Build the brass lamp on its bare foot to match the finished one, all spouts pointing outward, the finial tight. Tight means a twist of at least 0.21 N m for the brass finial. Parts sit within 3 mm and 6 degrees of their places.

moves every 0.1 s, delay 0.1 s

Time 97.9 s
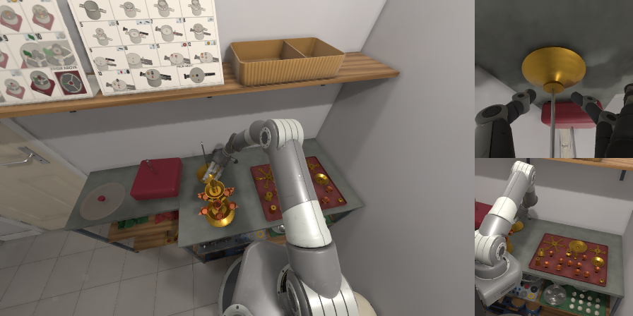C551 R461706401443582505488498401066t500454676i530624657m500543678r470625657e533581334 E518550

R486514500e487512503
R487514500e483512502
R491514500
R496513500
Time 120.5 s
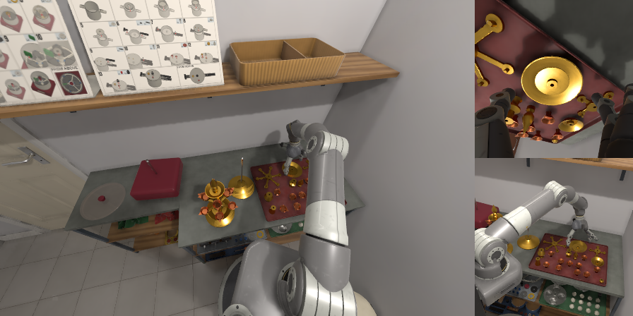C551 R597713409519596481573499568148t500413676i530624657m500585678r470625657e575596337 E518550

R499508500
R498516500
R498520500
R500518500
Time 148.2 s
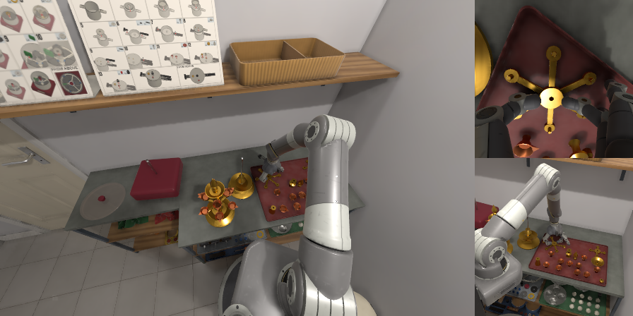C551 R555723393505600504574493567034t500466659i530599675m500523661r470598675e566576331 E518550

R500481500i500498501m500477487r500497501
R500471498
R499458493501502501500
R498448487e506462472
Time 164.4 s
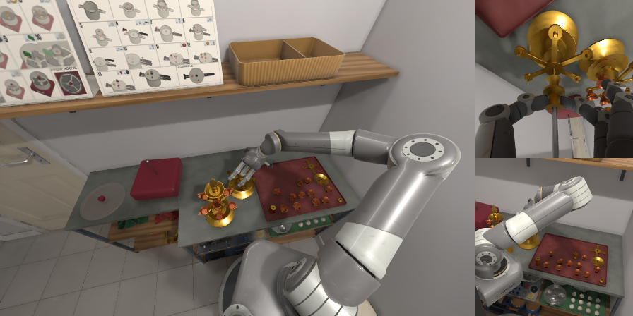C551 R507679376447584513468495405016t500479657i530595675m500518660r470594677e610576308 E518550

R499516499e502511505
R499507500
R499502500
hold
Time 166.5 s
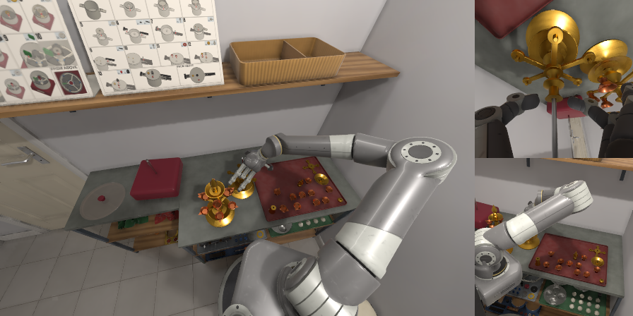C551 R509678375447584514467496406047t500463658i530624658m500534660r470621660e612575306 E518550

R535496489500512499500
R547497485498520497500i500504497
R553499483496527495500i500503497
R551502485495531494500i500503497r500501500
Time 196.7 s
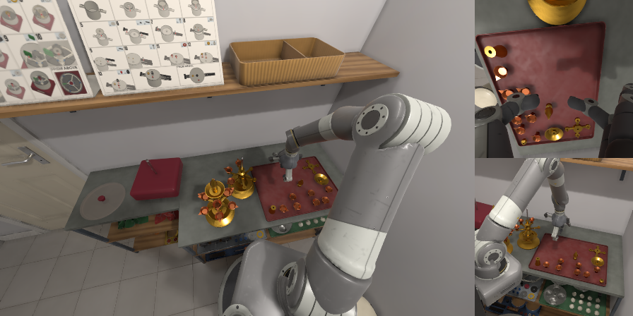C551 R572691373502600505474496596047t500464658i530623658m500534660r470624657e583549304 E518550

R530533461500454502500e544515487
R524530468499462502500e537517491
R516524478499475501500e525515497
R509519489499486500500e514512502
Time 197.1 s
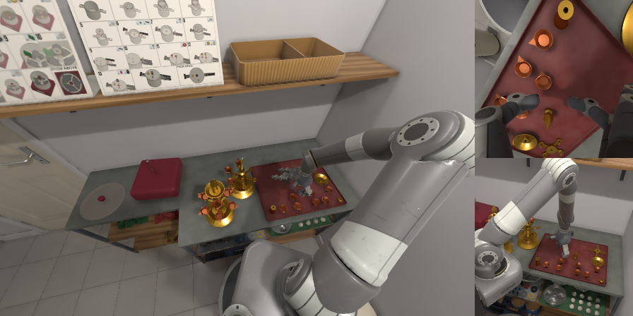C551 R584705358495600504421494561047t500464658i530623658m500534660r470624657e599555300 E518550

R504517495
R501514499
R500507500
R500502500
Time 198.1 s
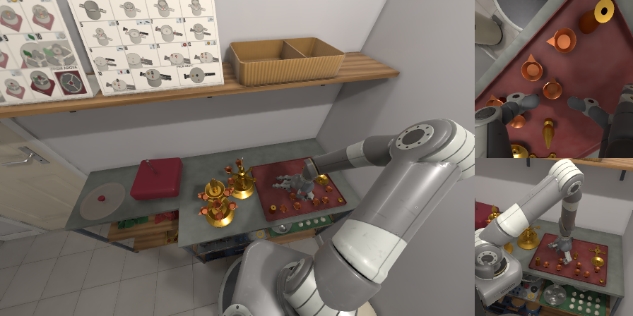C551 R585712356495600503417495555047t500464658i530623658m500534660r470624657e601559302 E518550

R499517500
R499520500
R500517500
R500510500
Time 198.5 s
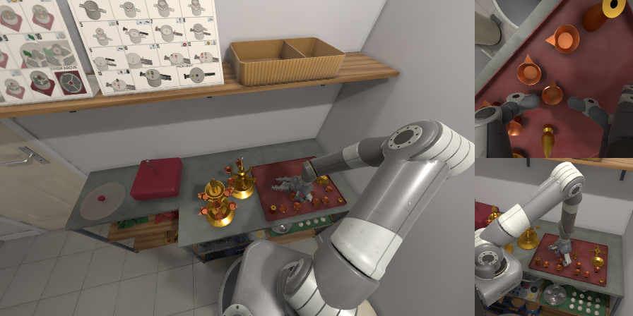C551 R585719356495600502417495555047t500464658i530623658m500534660r470624657e601564307 E518550

hold
hold
hold
Rt500504500m500495500
hold
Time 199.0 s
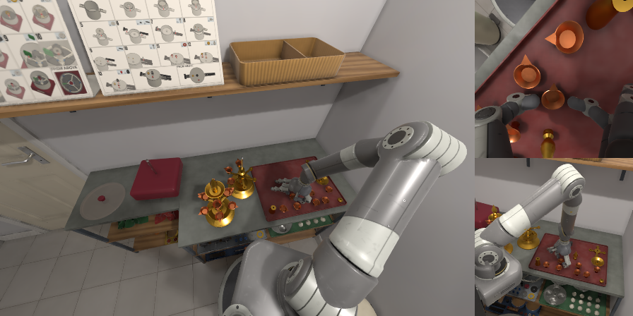C551 R585720356495600503417495555047t500464658i530623658m500534660r470624657e601565308 E518550

Rm500495500
Rt500506500m500495500
Rm500495500
Rt500500499m500499500
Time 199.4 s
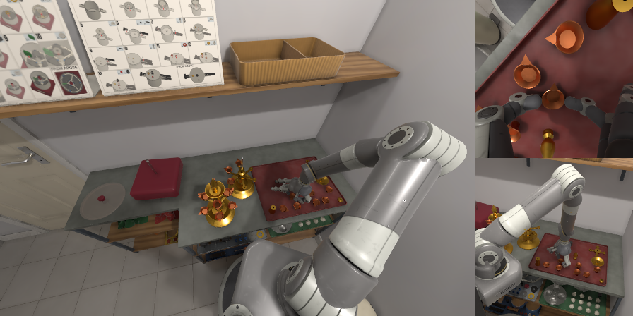C551 R585720356495600503417495555037t500468658i530623658m500528660r470624657e601564308 E518550

Rt500501499i500500499m500496498r500499501
Rt500502498i500498502m500495497r500495504
R500496500t500503499i500496503m500494498r500494505
R500489500t500503499i500498502m500495499r500493505
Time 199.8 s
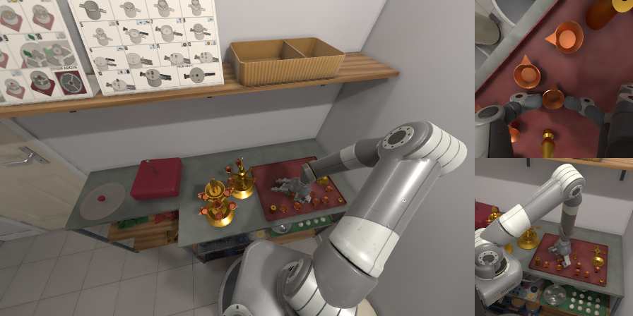C551 R585720356495600503417495555035t500469657i530620661m500526659r470622659e601564307 E518550

R498478502500504500500t500503500i500498501r500494505
R494467505500513500500t500504499i500499500m500495499r500494504
R486457510500526500500t500505499i500499501m500494498r500494504
R477450515499541500500t500506498i500499500m500493497r500493505
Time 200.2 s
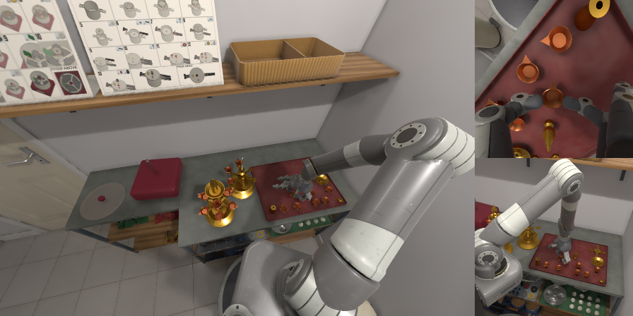C551 R583708357496600504426495567032t500470658i530612667m500525660r470614665e595554302 E518550

R471447518499551500500m500492497r500494504
R468449520499554499500t500507497i500499501m500491496r500493504
R467454519499554499500i500501500m500490496r500492505e456478493
R466459519499553499500i500501499r500493504e462484495
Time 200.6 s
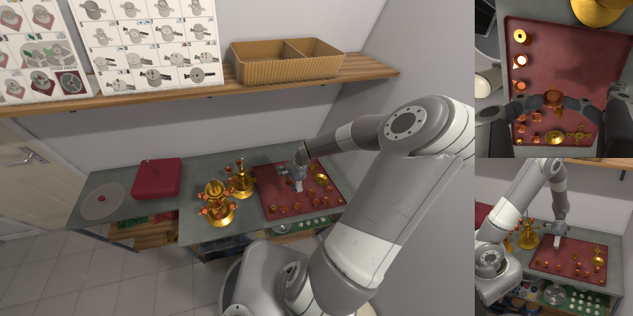C551 R571686365501600505493495600032t500470658i530608670m500525660r470606670e575541297 E518550

R467465518499552500500r500493504
R467470518499551500500i500497502r500493504
R467476517498551500500i500495503
R466481517498550500500
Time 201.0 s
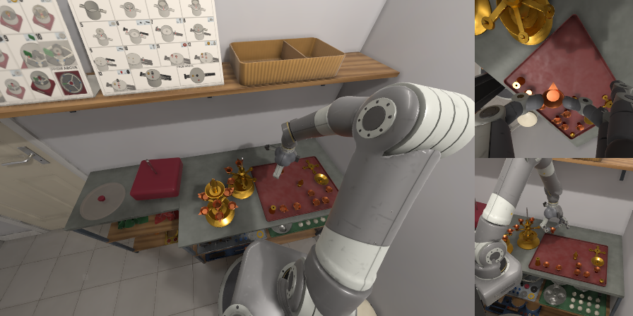C551 R556671373504600501567497574032t500470658i530608670m500525660r470597675e561538298 E518550

R466486516499549500500
R467492516500549500500i500497501r500499500
R468497516500548500500
R469504515500547501500i500497501r500499500
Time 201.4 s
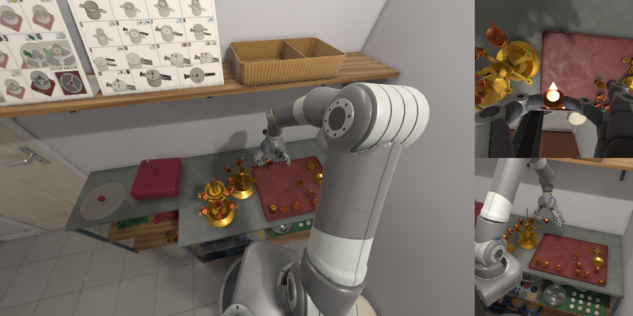C551 R541666380503600497600497506032t500470658i530602673m500525660r470595676e550541303 E518550

R469512515502546500500i500495502
R471520514502544500500e480513516
R474530512502539500500i500495502e481517519
R481534510502530499500e482517517
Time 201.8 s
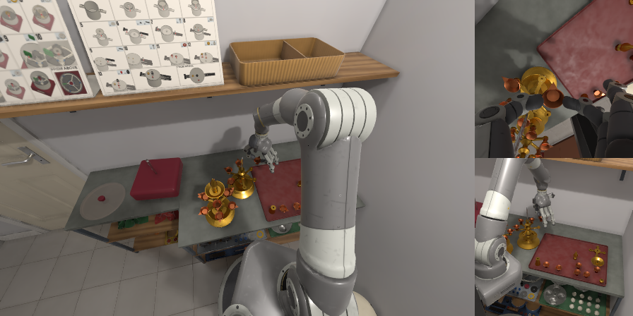C551 R528672386500600497581498441032t500470658i530597675m500525660r470594676e541547310 E518550

R490528505502516499500e489513512
R497518501502505500500
R501507499
hold
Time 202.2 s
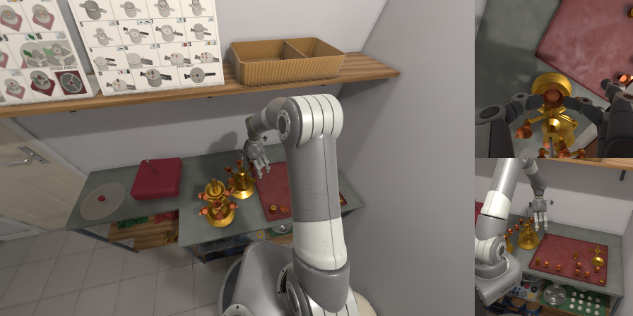C551 R523683388501600499566498425032t500470658i530595676m500525660r470594676e538551314 E518550

hold
R500500500500500500500
hold
hold
hold
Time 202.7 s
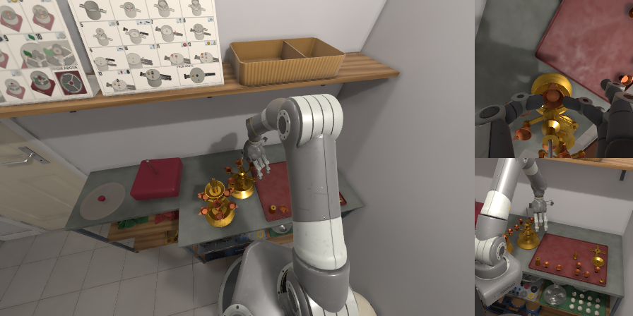C551 R524683388501600499566499425032t500470658i530595676m500525660r470594676e538551314 E518550

R500504500500502500500
R500508500500504500500
R500510501
R500509500
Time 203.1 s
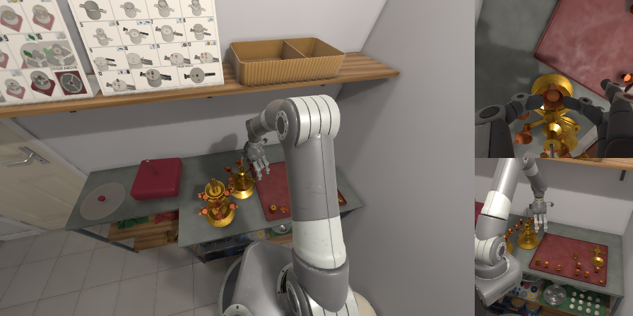C551 R524686388501600499564499423032t500470658i530595676m500525660r470594676e537553315 E518550

R500506499
hold
R500500500
hold
Rt500506498m500492498
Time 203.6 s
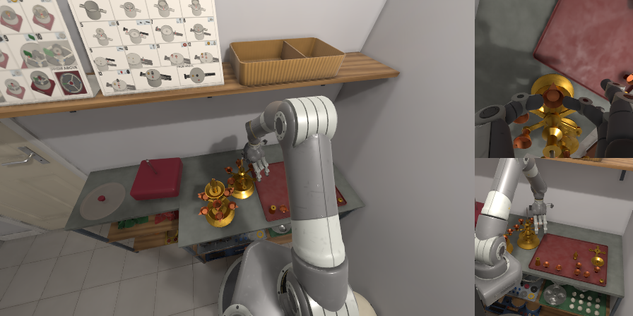C551 R523688388501600499564499423032t500470658i530595676m500525660r470594676e537553316 E518550

Rt500502499m500497499
R500499500t500499500m500501500
R500499500t500497500m500502500
R500498500t500496500m500504500
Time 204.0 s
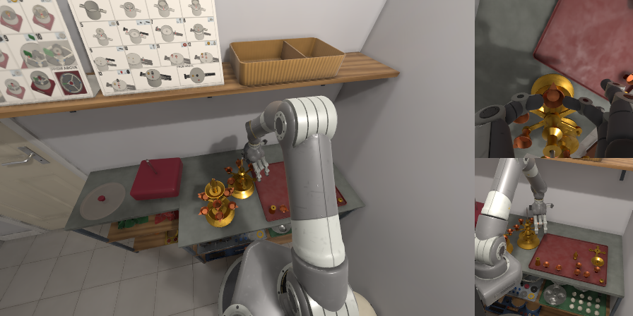C551 R523687388501600499564499423033t500470658i530595676m500526660r470594676e537553316 E518550

Rt500494500i500504498m500506500r500504498
R500497500t500495500i500515492m500507500r500516492
R500493500i500517491r500520489
R501489499i500516490r500519488
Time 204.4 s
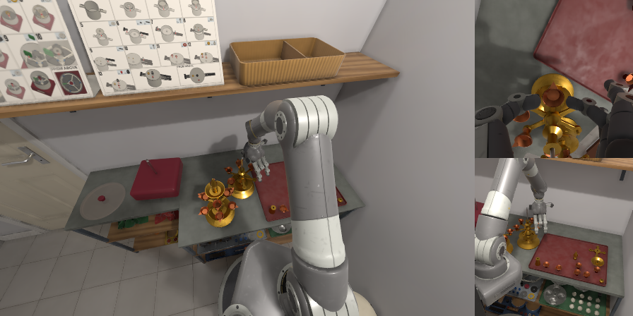C551 R523686388501600499564499423045t500465658i530607670m500533660r470608670e537552315 E518550

R507488497500502500500i500514490r500514490
R514488493500504500500i500512491r500510492
R527486486499507500500i500509493r500507494
R539484479499510499500
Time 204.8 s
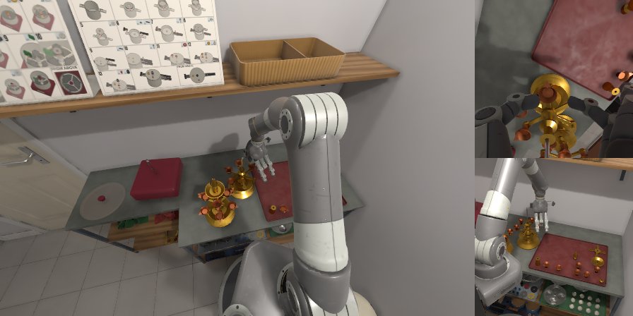C551 R530680385501600499559498419047t500464658i530622659m500534660r470622660e540548310 E518550

R548483473500512499500i500502498r500504496
R553484468500512499500
R554489464499510499500
R554496462498508499500r500504496e521485478
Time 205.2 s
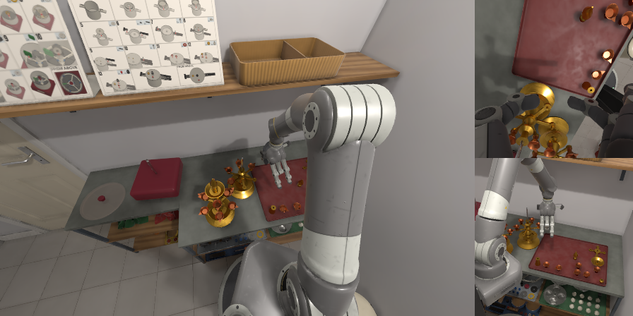C551 R552674372502600499544498410047t500464658i530624657m500534660r470622660e547538299 E518550

R552506460498506500500
R550515460498504500500
R545527461
R540537463499501499500
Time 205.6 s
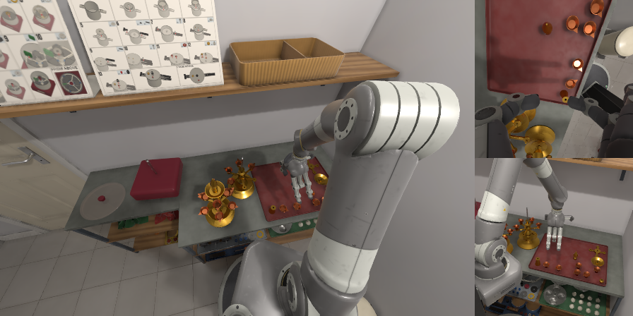C551 R574680354501600497538497408047t500464658i530624657m500534660r470622660e556536295 E518550

R535545467499501499500
R530549471499501500500
R521549479499501500500
R513545488
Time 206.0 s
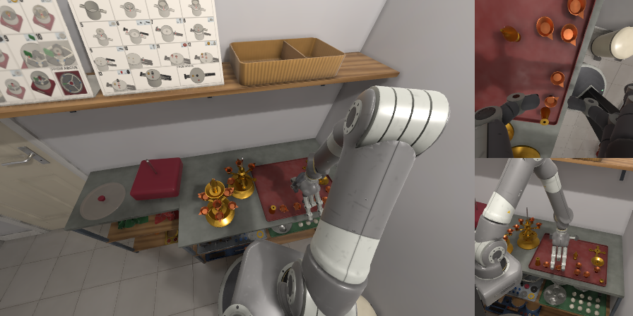C551 R587701342501600495537495407047t500464658i530624657m500534660r470622660e566544305 E518550

R506533494500501499500
R502520498
R500509500
hold
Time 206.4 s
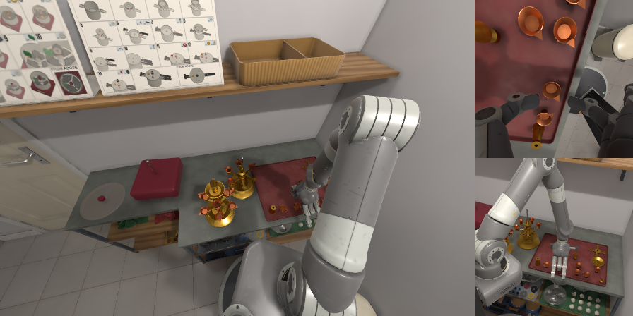C551 R589712340501600495536495407047t500464658i530624657m500534660r470622660e570551312 E518550

hold
hold
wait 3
R500508500
R500517500500501500500
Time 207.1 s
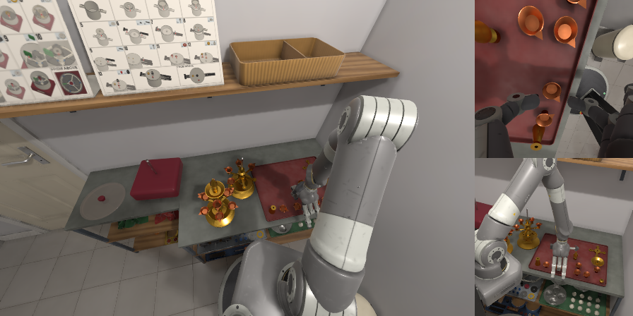C551 R589712340502600495536495407047t500464658i530624657m500534660r470622660e570552313 E518550

R500520501
R499517500
R499510499
hold
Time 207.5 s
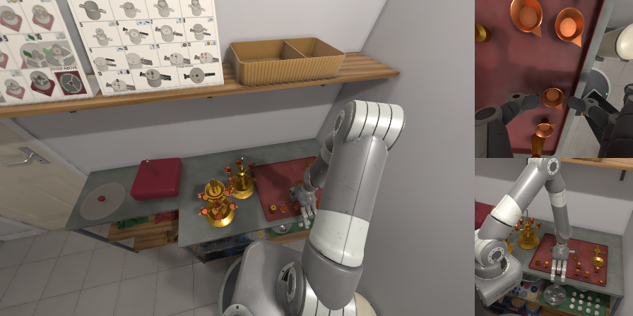C551 R589720340502600495535495407047t500464658i530624657m500534660r470622660e572557317 E518550

hold
R500500500
Rt500503500m500497500r500503497
Rt500504500m500496500
Rm500495500
Rt500506500m500495500
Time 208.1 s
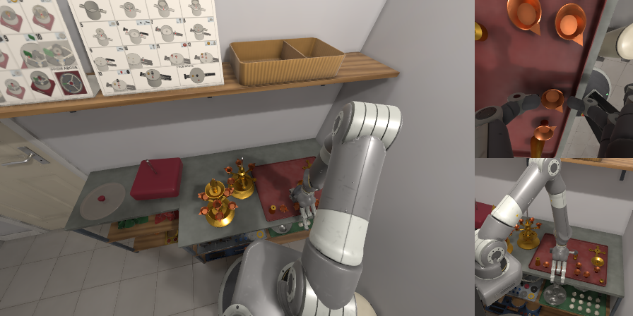C551 R589720340502600495535495407042t500466658i530624657m500531660r470621660e572557317 E518550

Rt500506500m500495500
Rm500495500
Rt500500499m500498499
Rt500501498i500496503m500494497r500501499
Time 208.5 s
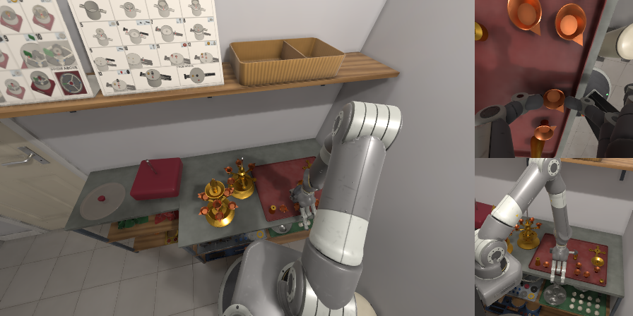C551 R589720340502600495535495407035t500470658i530624657m500528661r470621660e572557317 E518550

R501500500i500494505r500499501e504500498
R501494500t500503499i500493505r500498502
R499485501i500495504r500498501
R495472502500497500500t500503500i500495504r500498502
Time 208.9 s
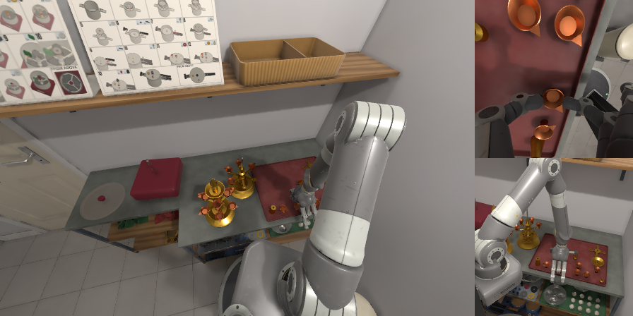C551 R589718340502600495535495407032t500470657i530618662m500525659r470619662e571554315 E518550

R490460505500492500500t500504499i500495504m500495499r500497502
R480453511500484501500t500505499i500493505m500494499r500493505
R469451516500475501500t500505498i500492505m500493498
R461453519500469500500t500506498i500492505m500491497r500492505
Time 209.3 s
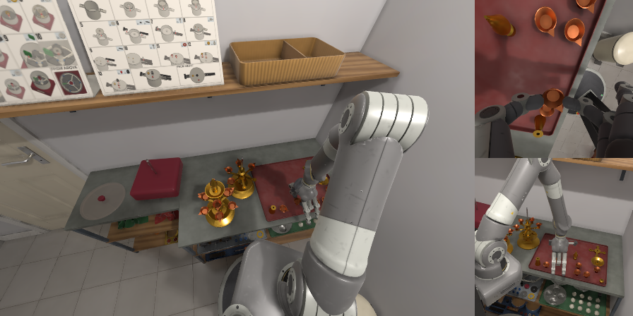C551 R582700344502600496552496414031t500471658i530611667m500525660r470613666e563542302 E518550

R456456521500465500500i500492505m500490496r500493505e484480474
R453460522499461501500t500507497i500492504r500492505e489485478
R452464522499458501500i500492504r500493504
R448470524500455501500i500493504m500490496r500496502
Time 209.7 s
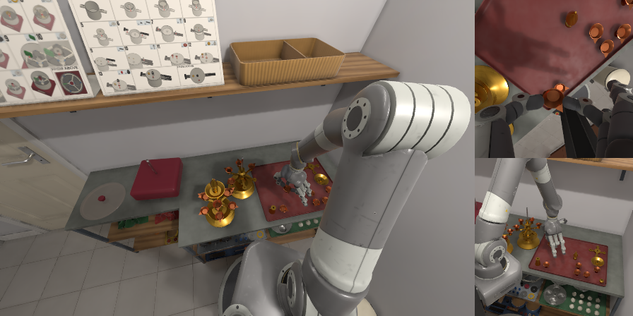C551 R563681353503600498589496455031t500471658i530601673m500525660r470604672e556534292 E518550

R445477525500453502500i500495503r500497502
R444488526500452502500r500496502
R447499526500452502500
R457513521500461501500r500499500
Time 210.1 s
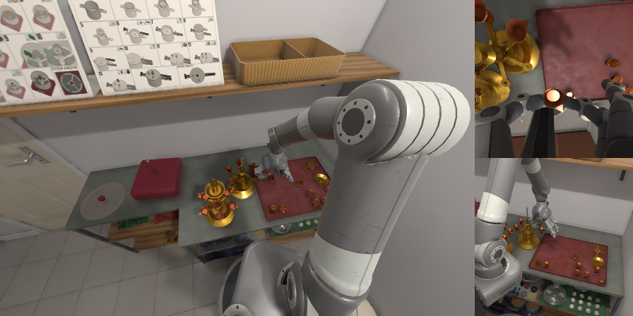C551 R539673364503600501596497526031t500471658i530596676m500525660r470599675e552536296 E518550

R469523516500473501500i500499500r500499500
R484523509500486501500r500498501
R495518503
R500509500501500501500r500497501
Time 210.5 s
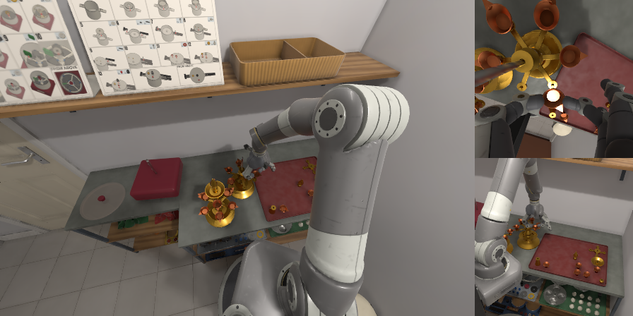C551 R527682369502600500581498558031t500471658i530595676m500525660r470597675e551542305 E518550

hold
hold
hold
hold
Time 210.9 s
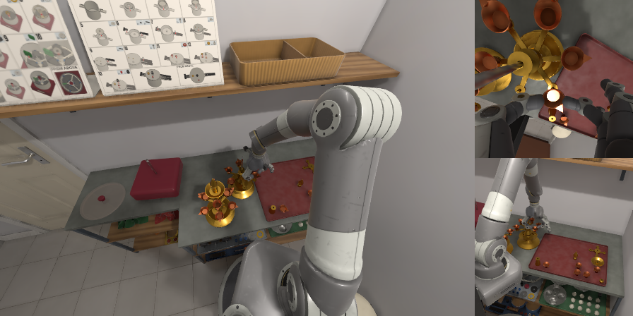C551 R527683369501600501582499558031t500471658i530595676m500525660r470595676e551542305 E518550

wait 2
R500504500501499500500
R499509499501498501500
R499511499
R500510500
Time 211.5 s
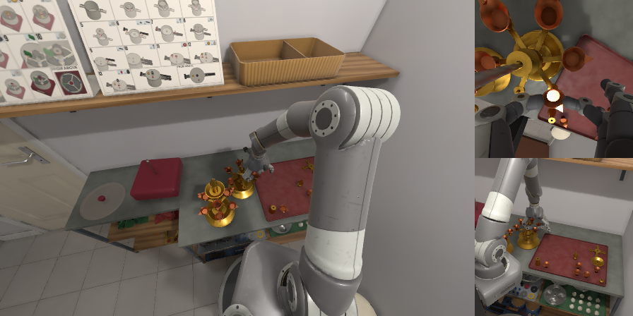C551 R527686369500600502581499559031t500471658i530595676m500525660r470595676e551544307 E518550

hold
hold
hold
R501501500
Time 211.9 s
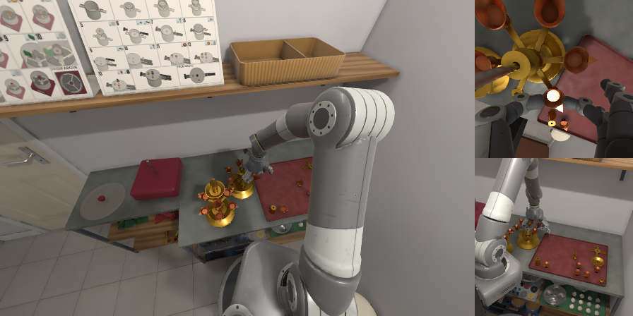C551 R527688369500600502581499559031t500471658i530595676m500525660r470595676e551544307 E518550

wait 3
R500500500t500503499m500495498
R500499500t500499500m500499500
Rt500498500m500502500
R500499500t500497500m500503500
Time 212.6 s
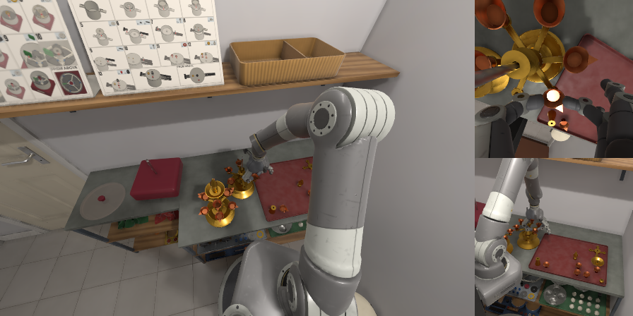C551 R527687369500600502581499559032t500470658i530595676m500525660r470595676e551544307 E518550

R500498500t500496500m500505500
R500497500t500493500i500509496m500508500r500509496
R500492500t500495500i500519490r500519490
R501486499i500520488r500522486
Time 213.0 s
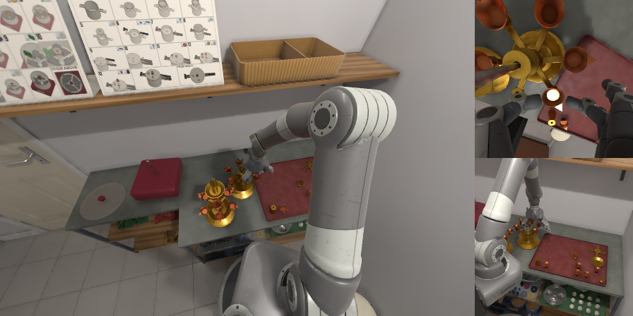C551 R527686369500600502581499559045t500465658i530604672m500533660r470604672e551543306 E518550

R507478495501500500500i500516489r500518487
R516474489502500501500i500512490r500512491
R530479478503500502500i500509493r500508494e518480466
R542490468504500503500e521480463
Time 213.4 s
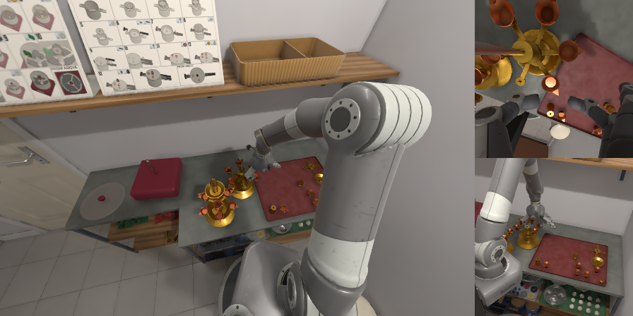C551 R535676364499600505581498559048t500464658i530622659m500534660r470623658e556536295 E518550

R546505463505500503500i500503498e519485468
R544518463505500503500r500501499
R541530465505501502500
R539537468505501502500
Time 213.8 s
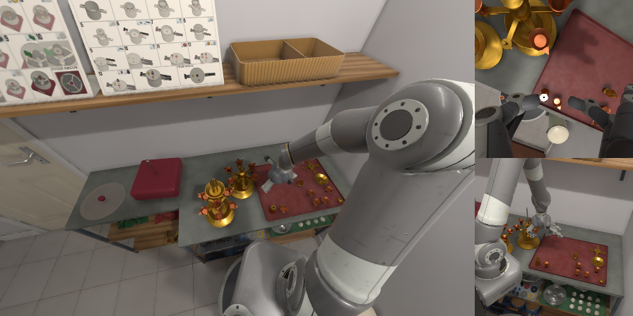C551 R554683349495599514581496559048t500464658i530625657m500534660r470624658e564532285 E518550

R536542470504500502500
R532545474504500502500
R522545482
R513540490502501500500
